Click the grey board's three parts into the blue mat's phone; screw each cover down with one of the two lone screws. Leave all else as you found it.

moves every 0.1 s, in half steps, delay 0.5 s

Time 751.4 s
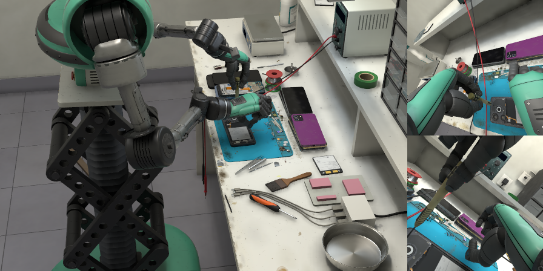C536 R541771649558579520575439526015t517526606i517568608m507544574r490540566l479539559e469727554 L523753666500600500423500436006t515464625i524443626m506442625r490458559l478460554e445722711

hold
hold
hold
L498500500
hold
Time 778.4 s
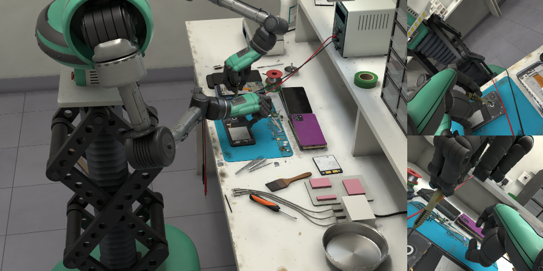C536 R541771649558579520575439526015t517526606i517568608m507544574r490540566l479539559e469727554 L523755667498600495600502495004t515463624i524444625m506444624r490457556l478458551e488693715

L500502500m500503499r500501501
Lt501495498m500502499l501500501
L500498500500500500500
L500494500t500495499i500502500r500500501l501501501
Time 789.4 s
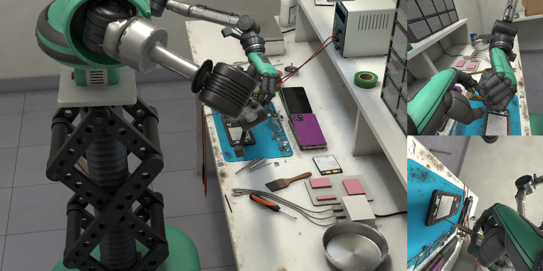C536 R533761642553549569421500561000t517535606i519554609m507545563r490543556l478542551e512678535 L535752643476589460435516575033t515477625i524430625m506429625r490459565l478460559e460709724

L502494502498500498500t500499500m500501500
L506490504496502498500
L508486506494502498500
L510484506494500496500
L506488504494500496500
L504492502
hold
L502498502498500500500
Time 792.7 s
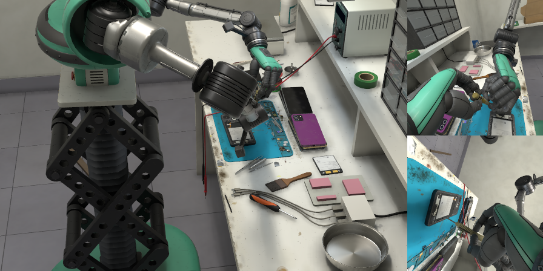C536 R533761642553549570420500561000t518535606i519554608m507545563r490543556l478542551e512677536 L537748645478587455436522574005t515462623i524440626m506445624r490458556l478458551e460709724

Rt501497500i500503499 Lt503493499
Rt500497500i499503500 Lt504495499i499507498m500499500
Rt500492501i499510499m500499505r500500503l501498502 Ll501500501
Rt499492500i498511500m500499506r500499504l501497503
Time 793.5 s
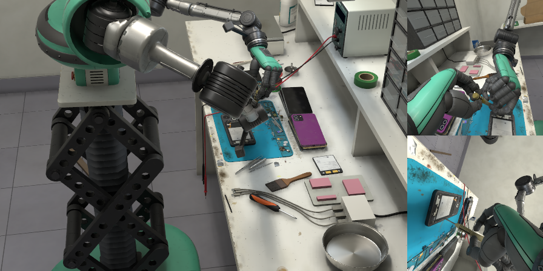C536 R533761642553549570420500560007t518530607i518559608m507545564r490542557l478541552e512677536 L537748645478587455437522574005t515463624i524440626m506445624r490457556l478458550e460709724

R494494494m500500502r500500502 Lt502495499l501501501
R485486481
R477478469r500500502l500500502
R472474461r500499501 Lt503495499i499505498
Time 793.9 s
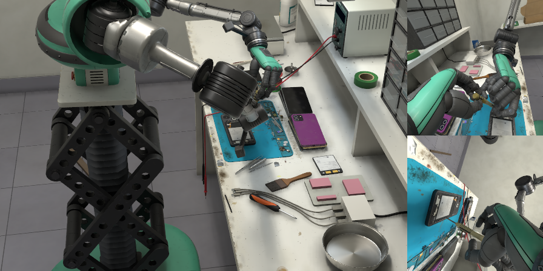C536 R533761642553549570420500560016t518526607i517568607m506544572r490541563l478539557e512677536 L537748645478587455437522574007t515464624i524441625m506444624r490457558l478459552e460709724

R476478467r500499501 Lm500501500
R487488485 Li499506498
Lt502494498l500499500
hold
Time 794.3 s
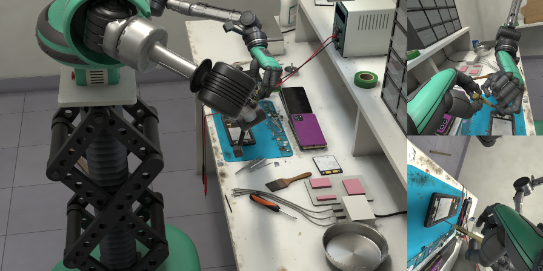C536 R530758638553549570420500560016t517526607i517568607m506544574r490541565l479539559e510675531 L537748645478587455437522574007t515463624i524440626m506443624r490458559l479460553e460709724

R500500500 Li498506498r500500499
Lt502494498l500500499
hold
Lt503493498m500501500
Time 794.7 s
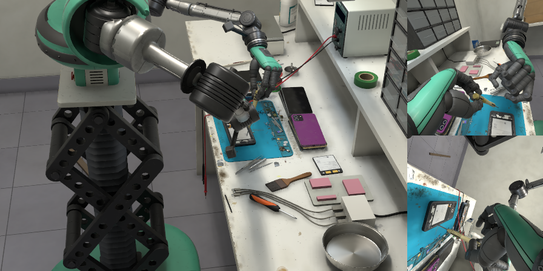C536 R527755634553549570420500561016t517526607i517568607m506544574r490540566l479539560e508673526 L537748645478587455437522574006t516464624i524441626m506444624r490458559l479460553e460709724

Lr499499499
Ll500499499
hold
Lt502493498
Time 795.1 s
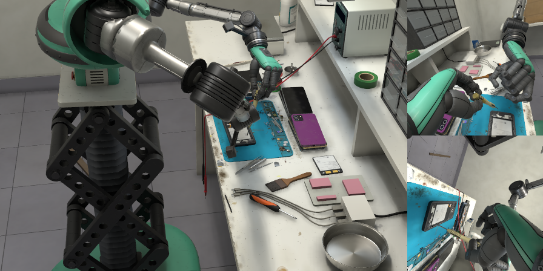C536 R527755634553549570420500560016t517526607i517568607m506544574r490540566l479539560e508673526 L537748645478587455437522574006t516463624i524440626m506444624r490458558l478459553e460709724

R502502502
R508506508502496498500
R515512515504490496500
R521516519506486496500
R523518523506486496500
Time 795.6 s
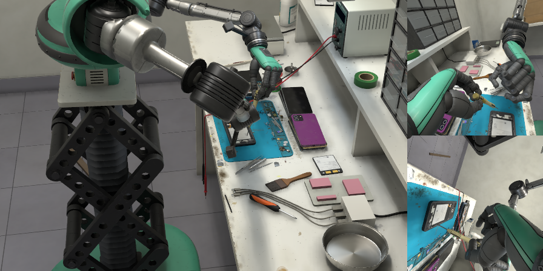C536 R527755634553549570420500560016t517526607i517568607m506544574r490540566l479539560e508673526 L537748645478587455437522574006t516463624i524440626m506445624r490457557l478458552e460709724

R519518523504490496500
R515514521
R509508514
R504504508
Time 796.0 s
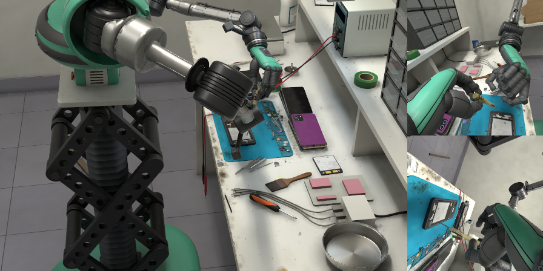C536 R530758637549545574417500555016t517526607i517568607m506544574r490540566l479539560e511674531 L537748645478587455437522574006t516463624i524440626m506445624r490457557l478458552e460709724

hold
hold
Rt500503500i500498500
Rt500505500i500495501
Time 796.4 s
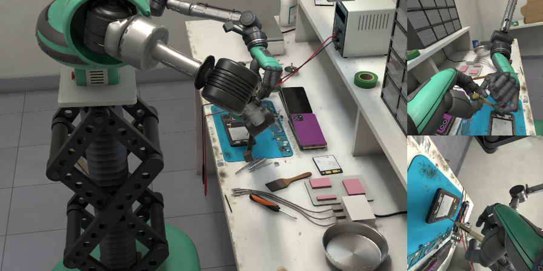C536 R533761641546543577414500552016t517526607i517568607m506544574r490540566l479539560e514677538 L537748645478587455437522574006t516463624i524440626m506445624r490457557l478458552e460709724

hold
Ri500495500
Ri501494500
Rt500501500i501494500
Rt500502500i501494500
Rt500503500i500494500
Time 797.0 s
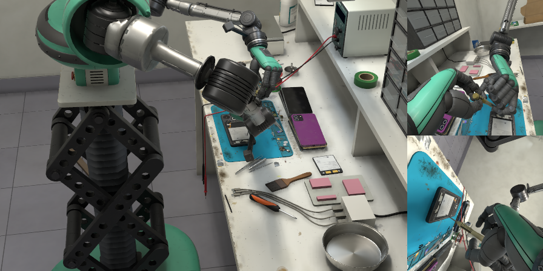C536 R533761642547543577414500552011t517529607i517566608m506544574r490540566l479539560e514677538 L537748645478587455437522574006t516463624i524440626m506445624r490457557l478458552e460709724

Rt500504500i500494500
Ri500494499
Rt500500499i500498498
Rt501502498i501497497m500500499r500500499l500500499
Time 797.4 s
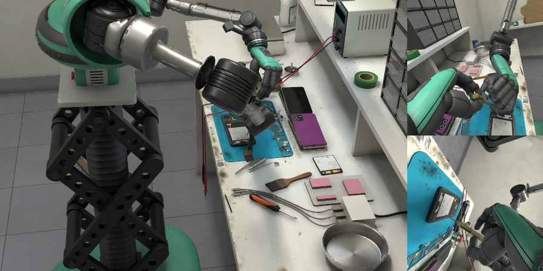C536 R533761642547543577414500552006t517531607i518559609m506544574r490540566l479539560e514677538 L537748645478587455437522574006t516463624i524440626m506445624r490457557l478458552e460709724

Rt501505496i501495496m500500497r500500497l501500497
Rt501506497
Rt500506498i501493497m500500497r500500497l501501497
Rm500500497r500500497l501501497
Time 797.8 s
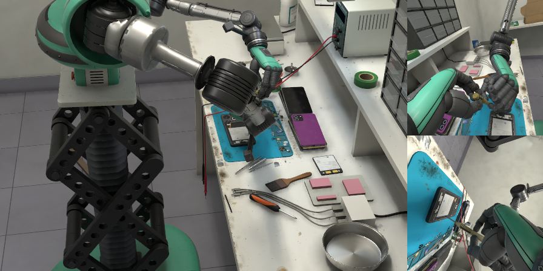C536 R533761642547543577414500552001t517533607i519555609m506544574r490540566l479539560e514677538 L537748645478587455437522574006t516463624i524440626m506445624r490457557l478458552e460709724

Rm500500497
Rt501506497m500500497r500500497l500500498
Rm500500497r500500497l500500498 Lt502495499i499506498m500499500
Lt501497499i500504499
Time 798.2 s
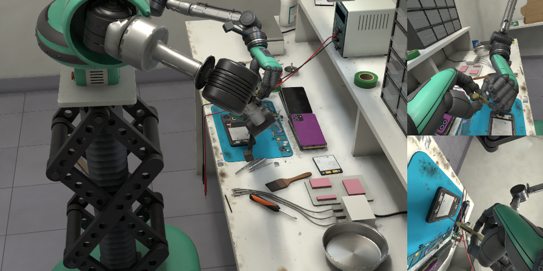C536 R533761642547543577414500552000t518534606i519555608m506544571r490540563l479539557e514677538 L537748645478587455437522574006t516463624i524440626m506445624r490457557l478458552e460709724

Rm500500497r500501498l500501498 Lt500499500i500501500
Lt500501500i500499500
Li499499500m500499500
Rm500501498r499501499l500501499 Lt500502500i499498500m500498500
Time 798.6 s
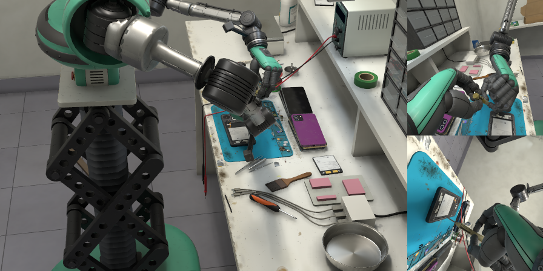C536 R533761642547543577414500552000t518534606i519554609m506544568r490540560l479540554e514677538 L537748645478587455437522574006t515463624i524440626m506445624r490457557l478458552e460709724

Lt500503500i500498500m500497500
Lt500506500i500495500m500493501r500501501l500501501
Rr500501499 Lt500506500m500493501r500502504
Li500498500m500494501r500500504l501503503
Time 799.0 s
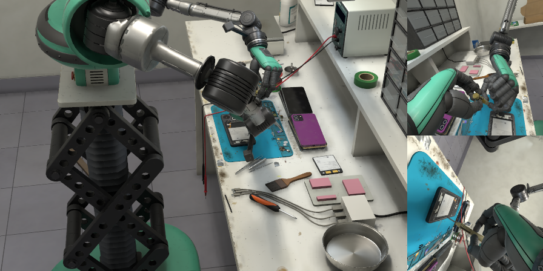C536 R533761642547543577414500552000t518534606i519554609m506544564r490541558l479541552e514677538 L537748645478587455437522574008t515464624i524439626m506444624r490457557l478458552e460709724

Lr500500504l501502504
Lr500500504l501501505
Lr500500502l500500504
Lr500500502
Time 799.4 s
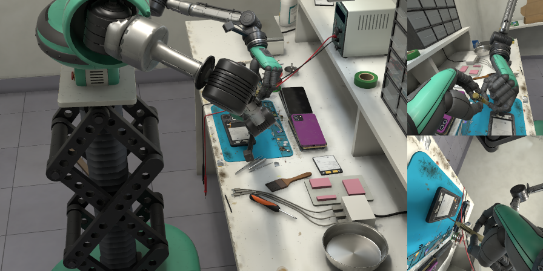C536 R533761642547543577414500552000t518534606i519554609m506545563r490542557l478541551e514677538 L537748645478587455437522574016t515469624i523435626m506439624r490458558l478459552e460709724

Lr500500502l500500502
hold
L500500500502500500500r500501501l501500501
L498498498504502500500
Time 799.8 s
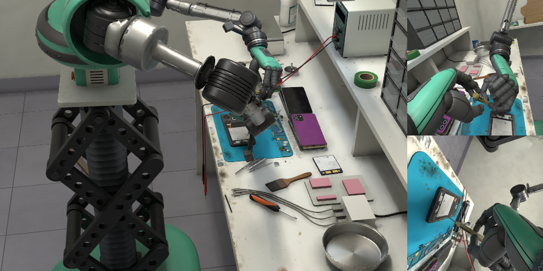C536 R533761642547543577414500552000t518534606i519554609m506545563r490542556l478541551e514677538 L537748645478587455437522574022t515472624i523435626m506435625r490458563l479461557e460709724

L498496496508502500500r500501501
L498496494510500500500
L498496494512500501500
L498496496510502500500
L500496498506502500500
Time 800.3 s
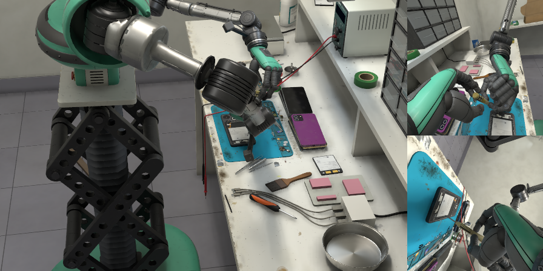C536 R533761642547543577414500552000t518534606i519554609m506545563r490542556l478541551e514677538 L537748645478587457437521575022t515472624i523435626m506435625r490459565l479461559e461709724

L498498498
hold
hold
L500500500t500497500i500505499m500502500
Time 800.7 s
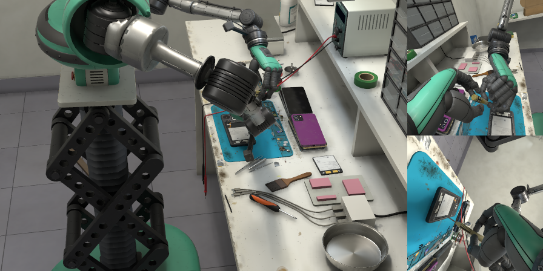C536 R533761642547543577414500552000t518534606i519554609m506545563r490542556l478541551e514677538 L537747644478591464437515577022t515472624i523435626m506435625r490460566l479461559e463708725

Lt500495500i500507499m500504500
Lm500504500
Lt500496500i500504500m500504500
Lt500496500i500503500m500505500
Lt500496500
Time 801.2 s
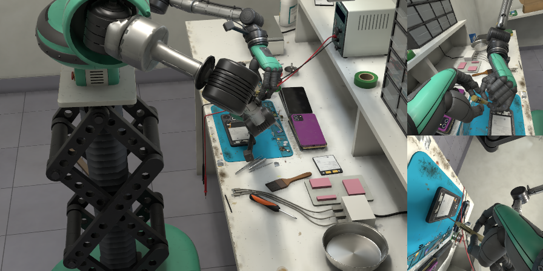C536 R533761642547543577414500552000t518534606i519554609m506545563r490542556l478541551e514677538 L536747644477591465438514577022t515472624i523435626m506435625r490460566l479461559e463707724

Lt500497499m500501500
Lt501493497i499503499m500502498r500500498l500500498
Lt501489496i499504498m500504497r500500497l501500497
Lt501490497
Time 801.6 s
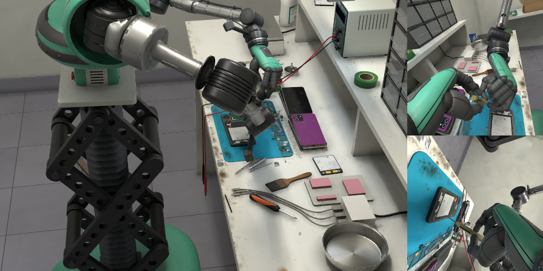C536 R533761642547543577414500552000t518534606i519554609m506545563r490542556l478541551e514677538 L537747644477591465438514577011t515466624i524442625m506439625r490460566l479461559e463707724

R500500500t500505497i502493495r500501499 Lt500495499i500503499m500503499r500500497l501499497
Lr500500497
Ll500500498
Rt499504498i500495497 Lt500494498r500500497l500500498
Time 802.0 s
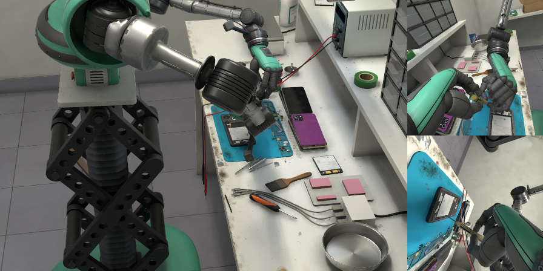C536 R533761642547543577414500552000t518534606i519554609m506545563r490542556l478541551e514677538 L537747644477591465438514577007t515464624i523443625m506441625r490460565l479461559e463707724

Rt500501499i500498499
Rt500499500i500501500
Rt500498500i500501500 Lm500504499r500499498l500499498
Rt500497500i500502500
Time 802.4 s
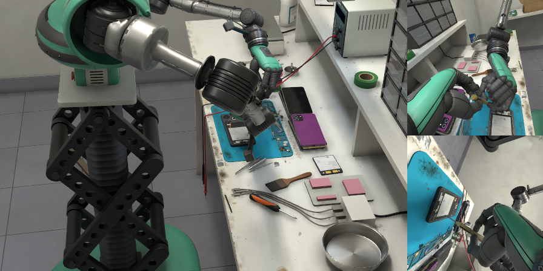C536 R533761642547543577414500552000t518534606i520554608m506545563r490543556l478541551e514677538 L536747644477591465438514577007t515464624i524444625m506441625r490460561l479460555e463707724

Rt500497501i499503500
Rt500495500i499507500m500500502r500499501l500499501 Lr500499499l500499499
Rt499491501i498512500m500499506r500497503l500499504
Rt499494500i498510499m500498507r500498507l500499503
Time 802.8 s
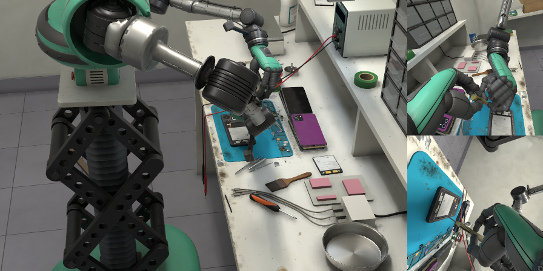C536 R533761642547543577414500552001t518534606i520555608m506545563r490543556l478541551e514677538 L537747644477591465438514577006t515464624i524444625m506441625r490460559l479460553e463707724

Rt500498500m500499507r500499505l501499506 Lt500493498r500499499
R498498498t500501499m500500506r500500503
R493492488r500500502l501499504
R485484473r500500502l500500502 Li499503499m499504498
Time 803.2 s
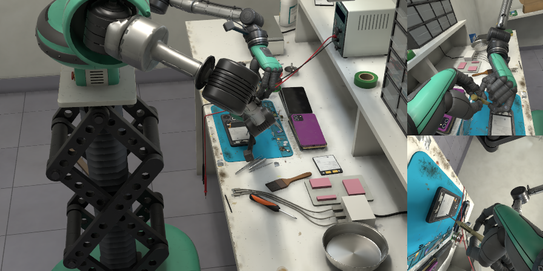C536 R533761642547543577414500552008t518529607i519560608m506545564r490542556l478541552e514677538 L537747644477591465438514577006t515464624i524444625m507441625r490458557l478459552e463707724

R476478461r500500502 Lm499505498
R474476459r500500502l500500501 Lt500492498
R483484473r500500502
Li499504499
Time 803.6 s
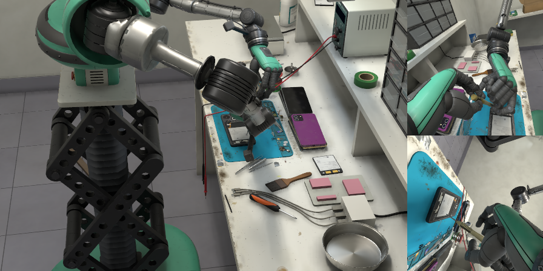C536 R533761641547543577414500552016t517525606i517568607m506543573r490541562l479539558e513676537 L537747644477591465438514577006t515464624i524444625m507441625r490457556l478459551e463707724

hold
hold
R500498500504508506500 L494490506506488500500t500491497
R500494500509516512500 L487484513510474502500
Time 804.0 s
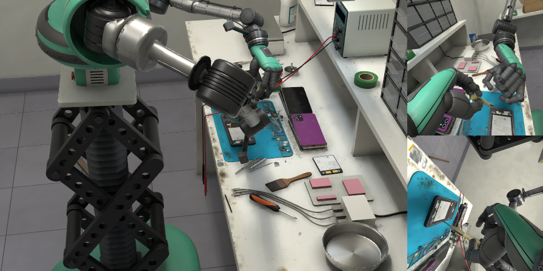C536 R528756634547543577415500552016t517525606i517568607m506544574r490540565l478539559e510672529 L537747643477591465438514577006t515464624i524444625m506442625r490457556l478459551e463707724

R500492502513524519500e479528481 L481486523518456505500
R502492506517532523500e471538479 L479492527524438507500
R504492508519538525500 L474496533528424507500e457498516
R504492506521540527500 L472496539530418505500e462514500
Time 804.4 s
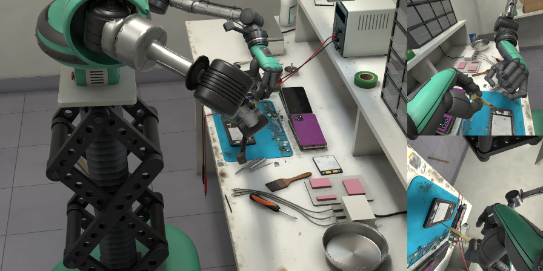C536 R528756633547543577415499552016t517525606i517568607m506544574r490541566l479539560e509673528 L537747644477591465437514576006t515463624i523444625m506442625r490457556l478459551e462707725

R504494504521542529500 L472498543528414503500
R506496506523542529500 L474498543526412499500
R508498510523542529500 L474500541524412497500
R508502510521542529500 L474504539522414497500
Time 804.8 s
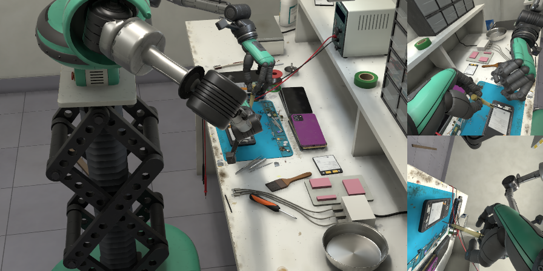C536 R529755634555543571428481567016t517525606i517568607m506544574r490541566l479539560e503681524 L533745649485595472413501549005t515463624i523444625m506442625r490457556l478459551e454704731

R507504512521542529500 L479506531520424497500
R509506514523542529500e461554518 L485508521516438497500m500506497
R511510517523542529500 L487514513510460498500
R513516519521542529500 L490518510506480500500
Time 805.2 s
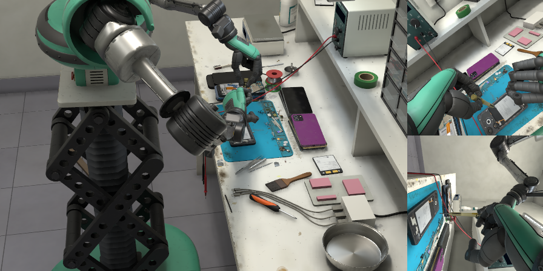C536 R531754636566547559458457580016t517525606i517568607m506544574r490541566l479539560e492694520 L527745659498599486401496488005t515463624i523444625m506442625r490457556l478459551e449711727

R513520521521542529500 L494514508
R513524523521542529500
R515526523521542529500
R517530523519542529500
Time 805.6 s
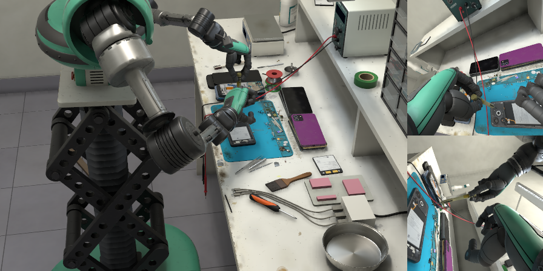C536 R533755638570554546495439579016t517525606i517568607m506544574r490541566l479539560e483705523 L524746665506600498420504441005t515463624i523444625m506442625r490457556l478459551e449718717

R517532525521542529500
R517532525521542529500
R513528523517536525500
R511522517513528521500 L500500500
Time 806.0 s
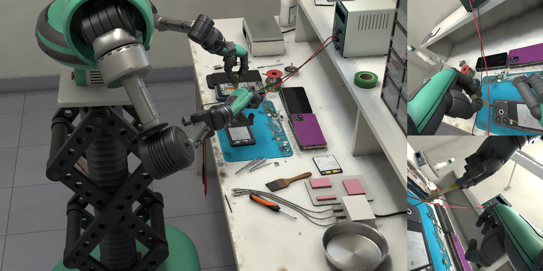C536 R536760642569564533532431565016t517525606i517568607m506544574r490541566l479539560e478716533 L523748667505600500423504437005t515463624i523444625m506442625r490457556l478459551e449719716

R510514510509520514500e498510536
R506510506506514508500
R502504504504508504500 Lt499492497i499505498m500505498
hold
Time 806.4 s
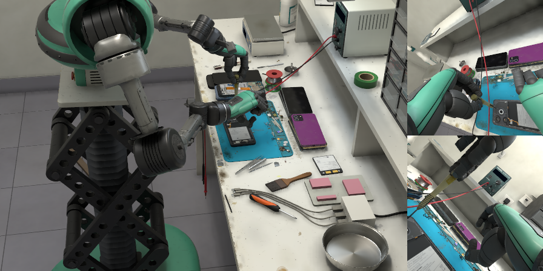C536 R539767647563574523564434540016t517525606i517568607m506544574r490541566l479539560e474724547 L523748666505600501423504437005t515463624i523444625m506442625r490457556l478459551e449719716

hold
hold
hold
L500504502
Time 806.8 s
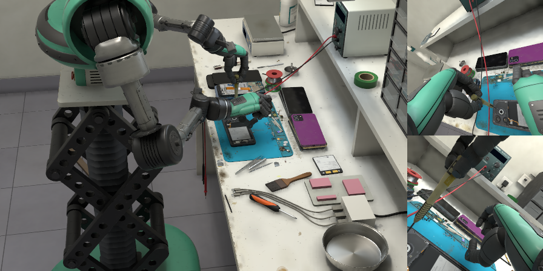C536 R541771649558579520574438526016t517525606i517568607m506544574r490541566l479539560e473725552 L523748666505600501423504437005t515463624i523444625m506442625r490457556l478459551e449719716

L502506504
L500508504
L500508502
hold
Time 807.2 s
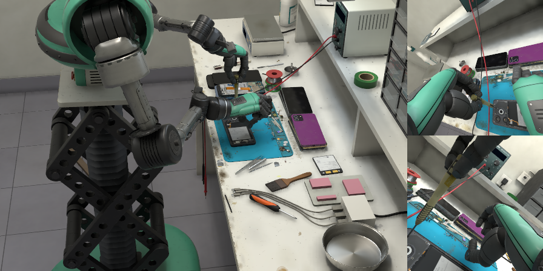C536 R541771649558579520575439525016t517525606i517568607m506544574r490541566l479539560e473725552 L523748666505600501423504437005t515464624i523445625m506442625r490457556l478459551e449719716

hold
hold
hold
hold
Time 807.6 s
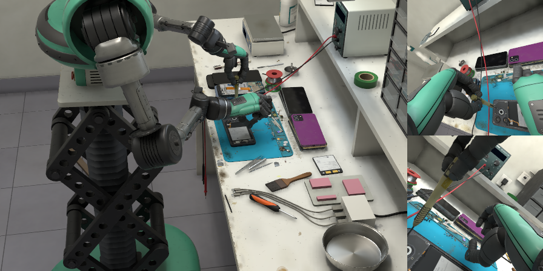C536 R541771649558579520575438526016t517525606i517568607m506544574r490541566l479539560e473725552 L523750667505600501423504437005t515464624i523445625m506442625r490457556l478459551e448718717

hold
hold
L500502500
hold
L498502500
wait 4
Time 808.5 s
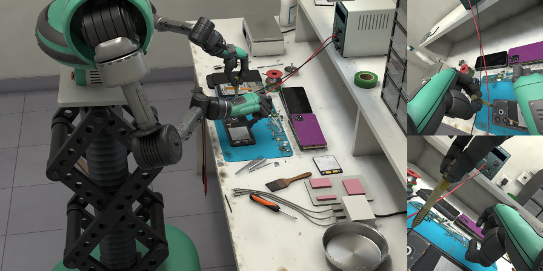C536 R541771649558579520575438526016t517525606i517568607m506544574r490541566l479539560e473725552 L523751667505600501423504437005t515464624i523445625m506442625r490457556l478459551e448719717

hold
L500502500
hold
hold
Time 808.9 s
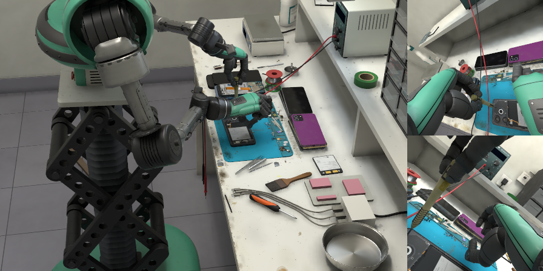C536 R541771649558579520575438526016t517525606i517568607m506544574r490541566l479539560e473725552 L523751667505600501423504437005t515464624i523445625m506442625r490457556l478459551e448719717

hold
hold
hold
hold
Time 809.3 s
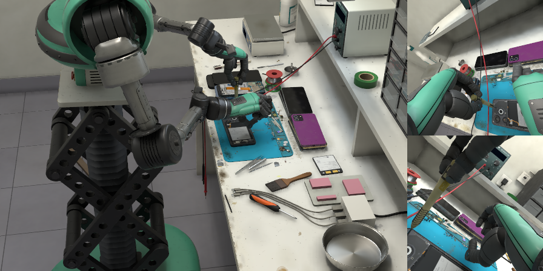C536 R541771649558579520575438526016t517525606i517568607m506544574r490541566l479539560e473725552 L523751667505600501423504437005t515464624i523445625m506442625r490457556l478459551e448719717

hold
hold
L500502500500514500500t500489497m500506497
L500500500500536500500m500507497
